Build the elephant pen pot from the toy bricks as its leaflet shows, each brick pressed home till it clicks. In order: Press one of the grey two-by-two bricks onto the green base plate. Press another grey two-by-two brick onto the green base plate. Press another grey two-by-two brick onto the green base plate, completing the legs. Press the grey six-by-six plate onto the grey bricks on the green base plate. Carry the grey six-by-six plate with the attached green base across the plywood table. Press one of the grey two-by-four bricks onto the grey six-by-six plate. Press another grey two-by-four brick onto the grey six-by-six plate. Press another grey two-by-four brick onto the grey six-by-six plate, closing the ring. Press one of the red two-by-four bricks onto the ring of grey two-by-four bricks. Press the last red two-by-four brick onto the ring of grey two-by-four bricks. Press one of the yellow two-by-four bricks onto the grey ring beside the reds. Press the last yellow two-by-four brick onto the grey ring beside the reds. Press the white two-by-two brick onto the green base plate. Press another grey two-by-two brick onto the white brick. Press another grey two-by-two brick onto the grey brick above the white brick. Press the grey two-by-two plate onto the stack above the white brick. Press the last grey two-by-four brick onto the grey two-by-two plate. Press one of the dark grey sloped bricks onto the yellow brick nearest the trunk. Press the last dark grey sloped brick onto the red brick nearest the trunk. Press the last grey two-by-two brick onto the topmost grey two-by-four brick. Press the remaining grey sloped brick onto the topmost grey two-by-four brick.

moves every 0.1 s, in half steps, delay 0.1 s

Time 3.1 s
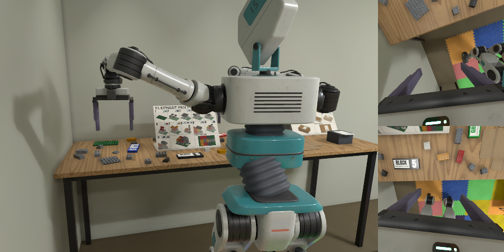C512 R557566598500600500600500509128e630510583 L421560522500600500600500509128e454494455

hold
R500494500 L500494500
R500480500e500482500 L500480500e500482500
R500464500e500464500 L500464500e500464500
R500454500e500454500 L500454500e500456500
R500450500e498454499 L500450500e500456500
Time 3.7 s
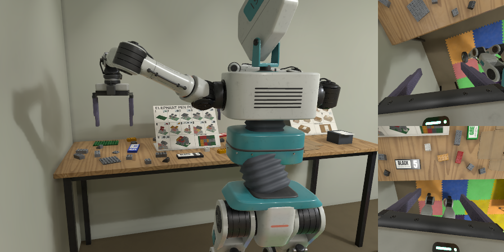C512 R558560598500600500600500509128e630505583 L421554522500600500600500509128e454490455

R500452500e500456500 L500454500e500456500
R500462500e500460500 L500462500e500458500
R500478500e502468501 L500476500e500464500
R500492500
hold
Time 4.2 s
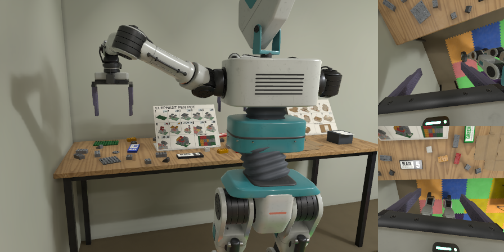C512 R557550598500600500600500509128e630494583 L421544522500600500600500509128e454478455

hold
hold
hold
R519508519500494500460
R540522537500488500460
R558546551500484500460
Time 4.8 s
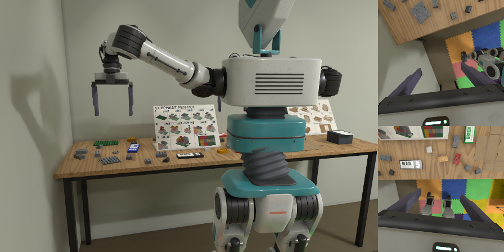C512 R559551599500600500599500510128e632494583 L420544522500600500600500509128e454478455

R568566557500482500500
R573574556500482500500
R575574554500482500460
R577576551501480498461
R579576548503480499500e551530490
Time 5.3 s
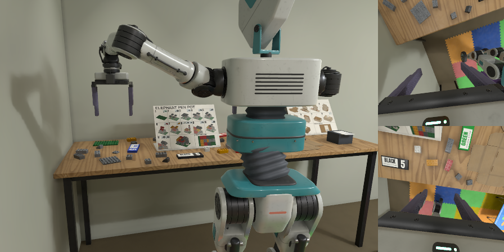C512 R577568614500600499596501527088e646505583 L421544522500600500600500509128e454478455

R582574542502482501500
R584574539500482500500
R585576537501482498500
R585576535501482498500
R582578528500482500500
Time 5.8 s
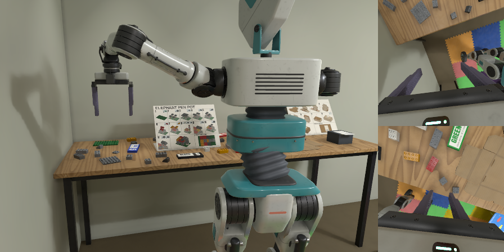C512 R600589626500600500590500544052e659515579 L421544522500600500600500509128e454478455

R573580523500484500500e527526484
R548562514503490499500
R522536507503496499500
R506514502
hold
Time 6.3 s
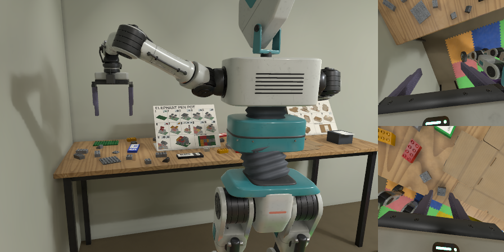C512 R616606631500600500584500554052e664521576 L421544522500600500600500509128e454478455

R500500500500500500500
hold
hold
R499520497
R500540496
R501546498
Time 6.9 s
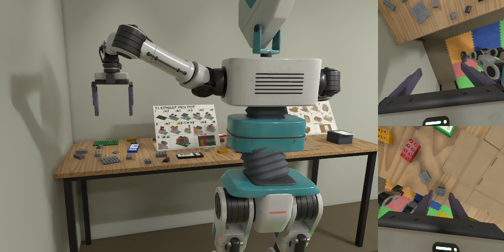C512 R616609631500600500584500554052e664523576 L421544522500600500600500509128e454478455

R502540501500500500460
R500522500500500500460
R500508500500500500460
hold
R500500500500500500460
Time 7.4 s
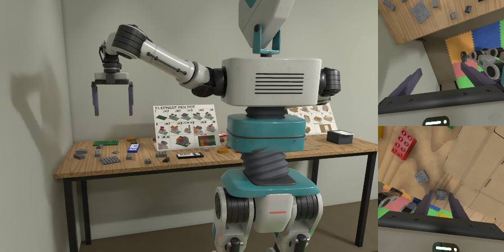C512 R616617631500600500584500554040e662527576 L421544522500600500600500509128e454478455

hold
R500496500
R500484500
R496472495
R473462464
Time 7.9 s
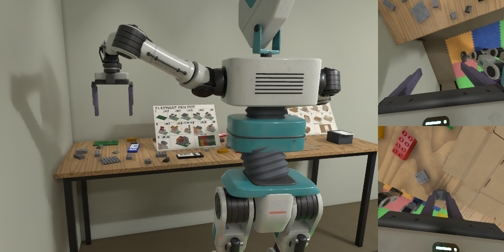C512 R616616631500600500584500554031e663526576 L421544522500600500600500509128e454478455

R455456429
R471460404e540474485
R502472395
R544490405
R568502422
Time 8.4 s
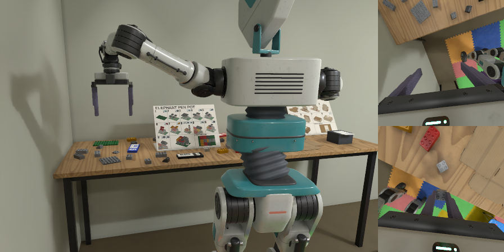C512 R611605611500600501584499554031e673521572 L420544522500600500600500509128e454478455

R549504453
R517502485
hold
hold
B500500501
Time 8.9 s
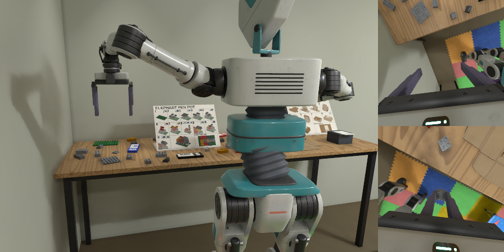C512 R620606601500600500584500554031e683520564 L420544522500600500600500509128e454478455

B500500509
B500500524
L499500497 B500500541
B500500555
R498500499 L499500497 B500500563
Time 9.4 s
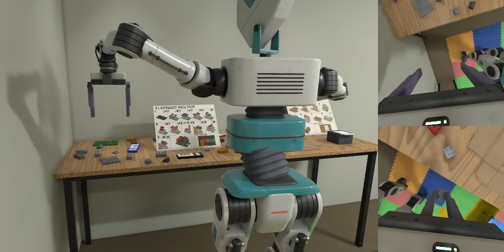C512 R612606604500600500580500560031e678520572 L419544512500600500599500516128e457478447

R497500501 B500500566
B500500564
B500500556
B500500544
R502500501 B500500528
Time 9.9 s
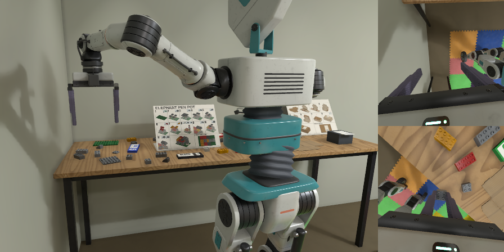C512 R584606609500600500564500577031e655520594 L418544474500600500592500539128e470478420

L501500503 B500500512
R504500500 L500500504 B502500505
B505500509
B509500518
B513500526
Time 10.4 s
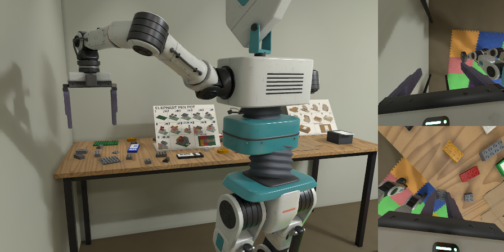C512 R576606611500600500559500581031e648520600 L419544465500600500590500544128e474478415

R497500501 L499500497 B516501533
B520501540
B523501546
B526501552
L500500500 B528501558
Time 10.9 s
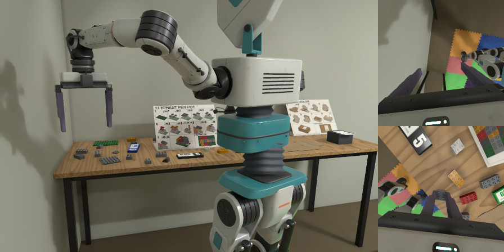C512 R554606618500600500547500588031e627520617 L418544453500600500583500556128e481478410

R498500499 B531502564
B533502568
L500502500 B535502572
B537503575
L501500498 B539503578
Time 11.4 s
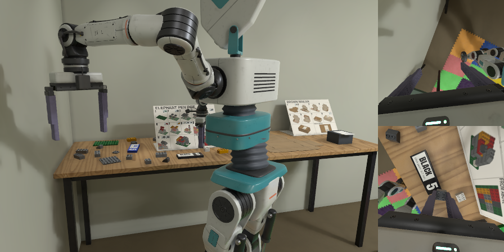C512 R514606624500600500524500597031e585520641 L423544430500600500566500575128e494478404

R498500499 B540503580
B540503582
B540503582
B540503582
B540503582
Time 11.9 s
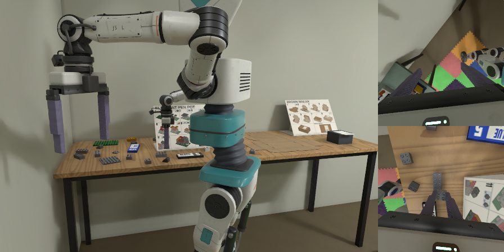C512 R463606617500600500493500600031e525520655 L436544405500600500540500592128e511478402

B539503581
B538503578
B537503575
B536502572
B534502568
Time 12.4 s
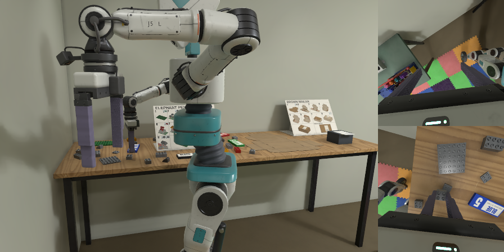C512 R417606596500600500463500593031e465520650 L456544385500600500511500599128e528478405

B531502563
L500500500 B528502558
B525501553
B523501547
R501500503 B520501540
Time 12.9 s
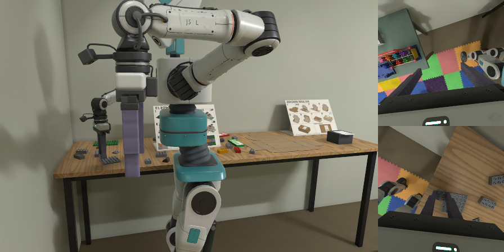C512 R387606570500600500442500582031e421520634 L474544374500600500487500599128e540478411

L498500499 B516500533
B513500526
B509500519
B505500511
R502500501 L499500502
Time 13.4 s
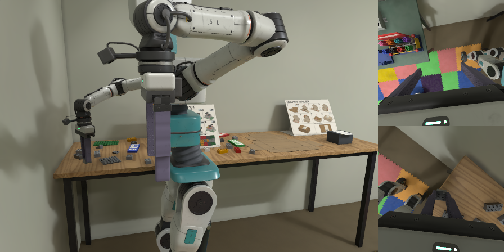C512 R375606555500600500434500575031e401520623 L484544371500600500476500597128e545478414

hold
hold
hold
R500498504
R500488526500494500500
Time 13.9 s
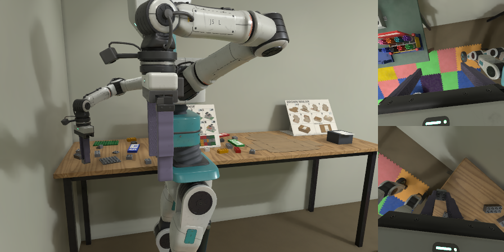C512 R374606554500600500433500574031e400520622 L485544371500600500475500597128e546478415

R499478554500486500500
R499484587500478500500
R499496613500470500500
R500502623500468500500
R501502626500468500500
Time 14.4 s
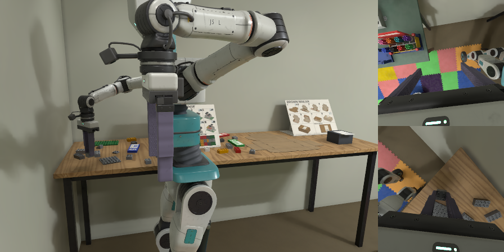C512 R374603572500600500422500562031e410517636 L485544370500600500475500597128e546478415

R499502625501468498500
R499502625501468498500
R499504625502468501500
R500504628502468501500
R501502626500468500500
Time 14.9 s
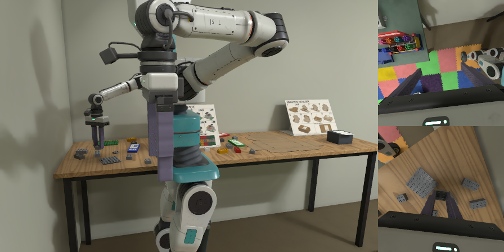C512 R374603603500600499408501539031e430513651 L485544370500600500475500597128e546478415

R499502625500466500500
R497502624502466501500
R499502625502468501500
R501502626502468501500
R499504625502466501500
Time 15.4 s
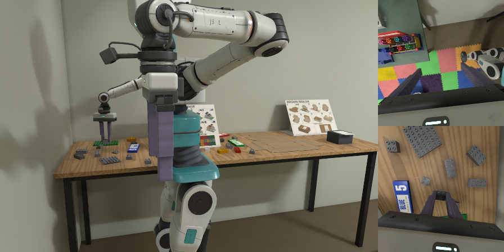C512 R374604642500600499400500506031e442510656 L485544371500600500475500597128e546478415

R497506624502468501500
R494510617502474501500
R491520585503484499500
R492528550
R494526520
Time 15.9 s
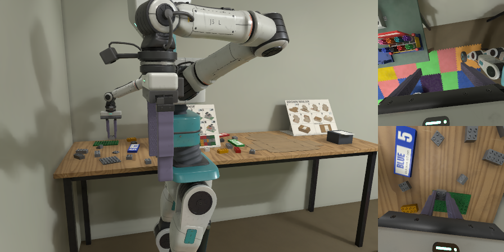C512 R373606671500600499401500483031e440511655 L485544371500600500475500597128e546478415

R498518506
R500508500
hold
hold
R502512501
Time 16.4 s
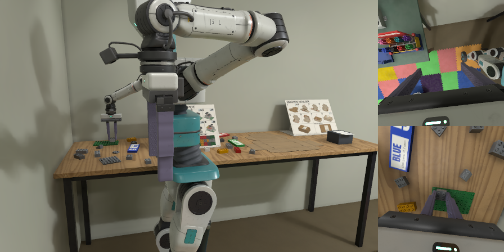C512 R372611675500600500402500481031e437512654 L485544371500600500475500597128e546478415

R502520504497500501500
R501518503
R502512501
R502508501
R502506501
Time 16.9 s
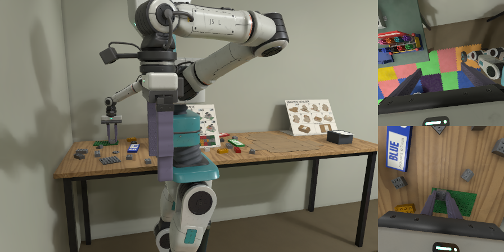C512 R372614676500600499402500481031e436514654 L485544371500600500475500597128e546478415

R502516501
R502524501
R502526501
hold
hold
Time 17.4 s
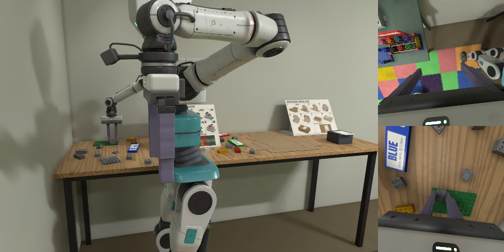C512 R372615676499600499402499482032e435514654 L485545370500600500475500597128e546478415

hold
R500510500
R500502500501498498513
R500500500
hold
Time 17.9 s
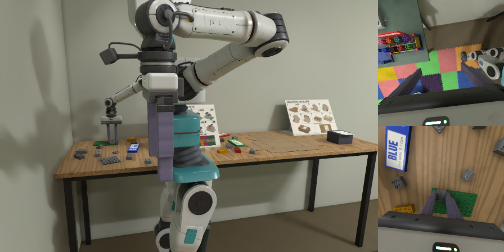C512 R372615676500600500402500481031e436514654 L485544371500600500475500597128e546478415

hold
hold
hold
hold
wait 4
R498496499
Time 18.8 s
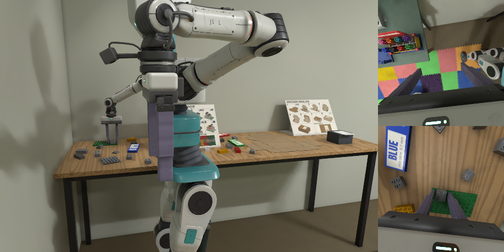C512 R372615676500600500402500481044e436514654 L485544371500600500475500597128e546478415

R498494499
R499496502500502500500
R499498502
hold
hold
R500500500502500501460
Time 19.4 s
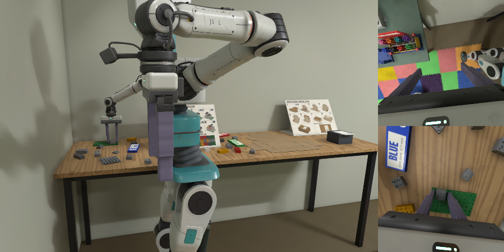C512 R372614676500600500402500482044e436514654 L485544371500600500475500597128e546478415

R500500500502500501460
R500500500500500500460
hold
hold
R500500500500500500490
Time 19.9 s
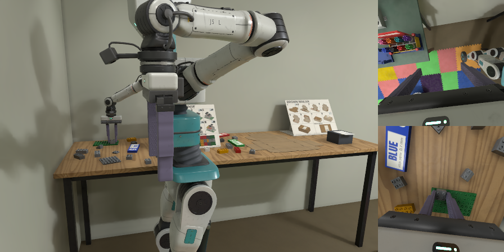C512 R372614676500600500402500482035e436514654 L485544371500600500475500597128e546478415

R500500500500500500490
R500496500500500500490
R500492500
R500490500
R500490500
hold
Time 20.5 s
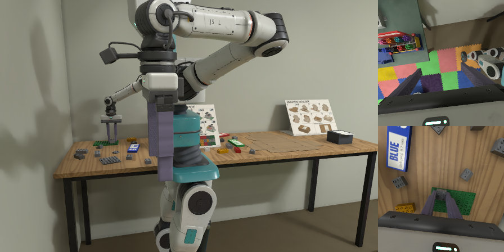C512 R372613676500600500402500482031e436513654 L485544371500600500475500597128e546478415

hold
hold
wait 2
R503502502
R505506503498498499500
R504508500
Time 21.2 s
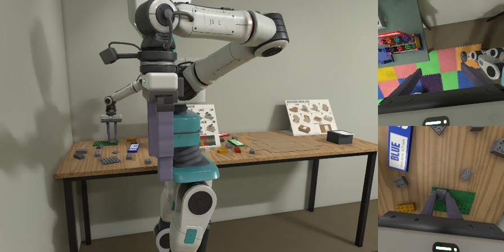C512 R372612676500600500402500481031e437513654 L485544370500600500475500597128e546478415

R501508498
R500506500
R499506502
R499506502
R498506499
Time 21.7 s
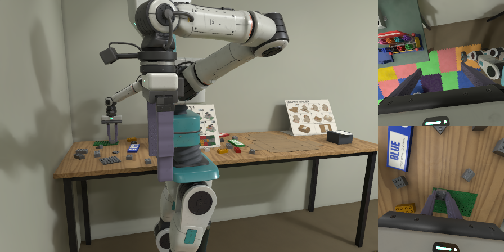C512 R373614676501600499402500481031e436514654 L485544370500600500475500597128e546478415

R500516500
R500524500
R500524500
hold
R500516500
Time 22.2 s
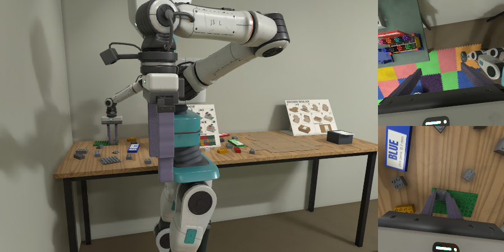C512 R373616676500600499402500481031e435514653 L485545370500600500475500597128e546478415

hold
hold
R500508500
R500504500500500500513
R500502500
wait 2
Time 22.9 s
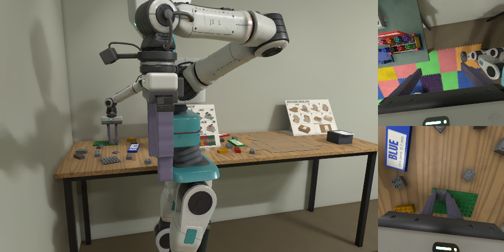C512 R373616676500600499402500481031e436514654 L485544370500600500475500597128e546478415

hold
hold
R501494498
R501472498
R503450495500500500508
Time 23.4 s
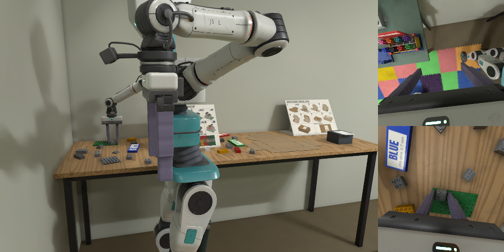C512 R373615676500600499402500481044e436514654 L485544371500600500475500597128e546478415

R521452463498502499500
R540464429496504500500
R554482411496504500500
R555494405494504498500
R555502402494506498500e544488509
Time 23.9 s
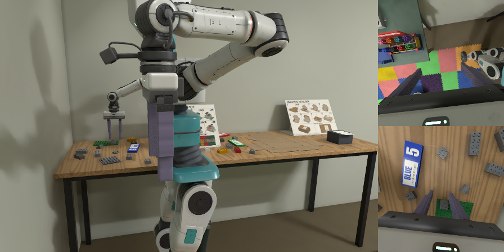C512 R380605663500600498401500483052e449507658 L485544370500600500475500597128e546478415

R558502402494506498500
R558502402494504498500
R557502403492504497500
R557500403492506497500
R557500403494506498500
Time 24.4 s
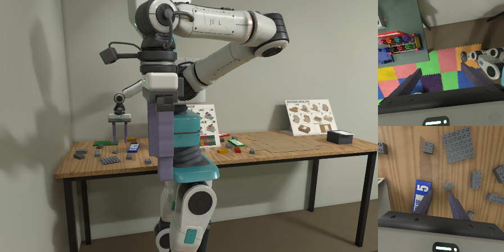C512 R397605634501600492401500488052e459503659 L485544370500600500475500597128e546478415

R557500403494504498500
R555502402494504498500
R554508404494504498500e493510500
R551514412494504498500
R535520441
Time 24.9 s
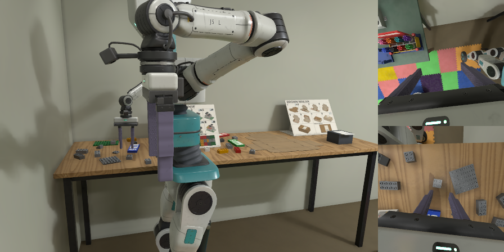C512 R413606607501599488400500493052e461502659 L485544370500600500475500597128e546478415

R517522473497502498500
R504514490
R501506498
hold
hold
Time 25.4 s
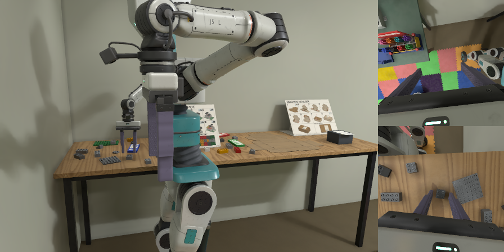C512 R416610601501599486400500494052e457503659 L485544371500600500475500597128e546478415

R500518504
R500534507
R500532504
R501520503502500501460
R499510502502500501460
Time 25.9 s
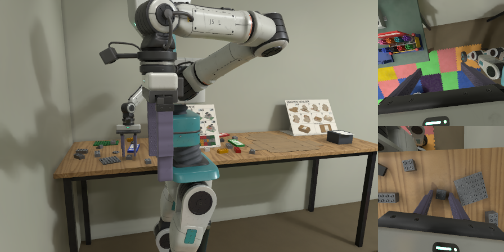C512 R416616602501599486400501494052e454505659 L485544371500600500475500597128e546478415

R500502500500500500460
hold
R500500500500500500460
R500500500500500500490
R500498500500500500490
R500486500500500500490
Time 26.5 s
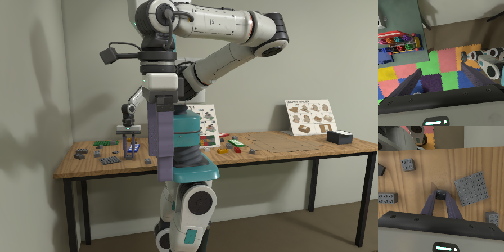C512 R416616602501599486400500494031e453505659 L485544371500600500475500597128e546478415

R497474505500504500500
R485466528500528500500
R470466552500552500500
R465476563500562500500
R464488565500562500500e535494501
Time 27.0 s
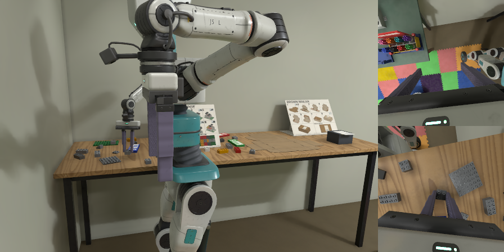C512 R413610608498599486401500514031e461501659 L485544370500600500475500597128e546478415

R463494566500564500500
R463496566502564501500
R464494567502562501500
R464494565502562501500
R464494565502562501500
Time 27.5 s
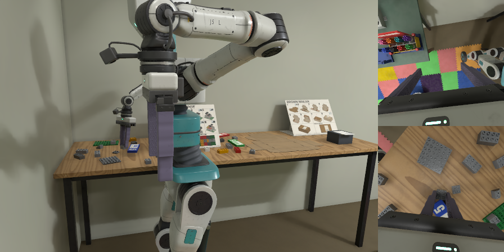C512 R403607626491599490427500568031e467500659 L485544371500600500475500597128e546478415

R466494566500562500500
R464494567500564500500e499510502
R464494567502564501500
R466496566502562501500
R466496566500562500500
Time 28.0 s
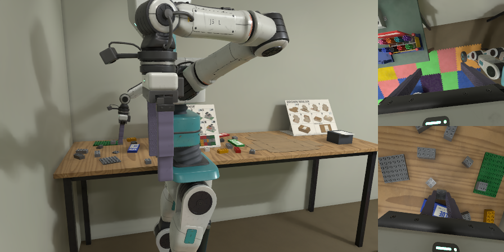C512 R393606645486599497479500598031e466501659 L485544371500600500475500597128e546477415

R467494567500564500500
R467494567502564501500
R467494567502562501500
R467494567500562500500
R467494567501564498500
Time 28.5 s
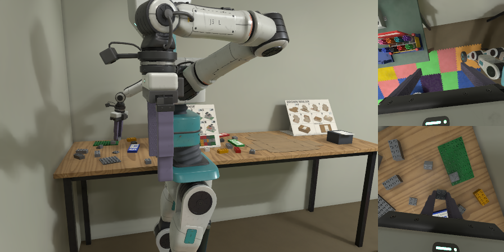C512 R384604663487599505538500592031e460503659 L485544371500600500475500597128e546478415

R468496565503564499500
R468498565502562501500
R468502565502562501500
R468512565502562501500
R469522563502560501500
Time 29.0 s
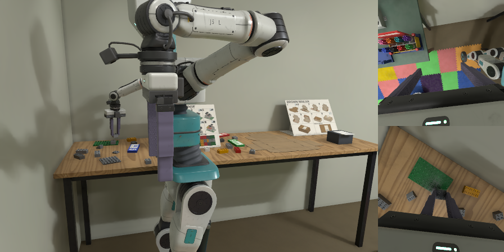C512 R375603681493599511584500554031e447508658 L485544371500600500475500597128e546478415

R476530549502546501500
R485534531502530501500
R494528517502514501500
R498518506
R500508500
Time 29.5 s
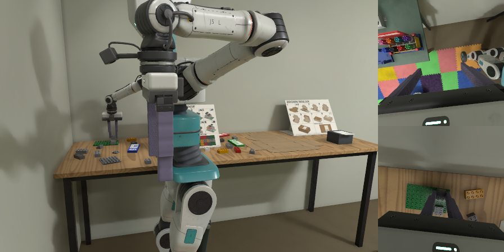C512 R369611692497599513598500519031e433515653 L485544371500600500475500597128e546478415

R500502500500500500500
hold
hold
R500500496
R502500494
